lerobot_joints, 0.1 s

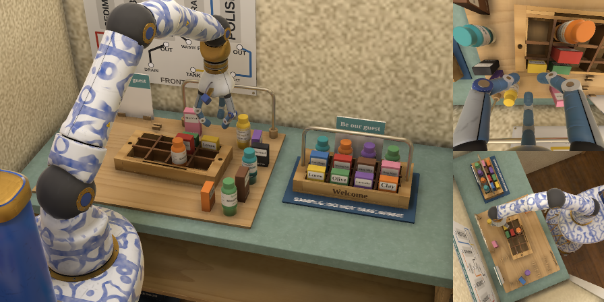R joints 19 38 3 83 -1 59 -76, 569 -149 136, 0 2 -100, 50 87 2, 36, tips 0 -26 147, 22 13 147, -23 13 147. Torso joints 536. Base. Camera -830 -599 1091, 78 24 -58, 27 -96 -3
{"j1.pos": 19.0, "j2.pos": 37.6, "j3.pos": 3.2, "j4.pos": 83.2, "j5.pos": -1.1, "j6.pos": 59.4, "j7.pos": -76.1, "grip.pos": 25, "thumb_x.pos": 0.0, "thumb_y.pos": -26.0, "thumb_z.pos": 146.6, "index_x.pos": 22.0, "index_y.pos": 12.6, "index_z.pos": 147.0, "middle_x.pos": -22.9, "middle_y.pos": 13.1, "middle_z.pos": 147.1, "t1.pos": 536.4, "forward.pos": 0.0, "left.pos": 0.0, "turn_left.pos": 0.0}

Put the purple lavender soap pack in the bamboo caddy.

{"j1.pos": 17.0, "j2.pos": 38.8, "j3.pos": -0.8, "j4.pos": 80.9, "j5.pos": 1.9, "j6.pos": 60.7, "j7.pos": -60.8, "grip.pos": 25, "thumb_x.pos": 0.0, "thumb_y.pos": -26.0, "thumb_z.pos": 146.5, "index_x.pos": 22.1, "index_y.pos": 12.6, "index_z.pos": 146.9, "middle_x.pos": -22.9, "middle_y.pos": 13.2, "middle_z.pos": 147.0, "t1.pos": 536.4, "forward.pos": 0.0, "left.pos": 0.0, "turn_left.pos": 0.0}
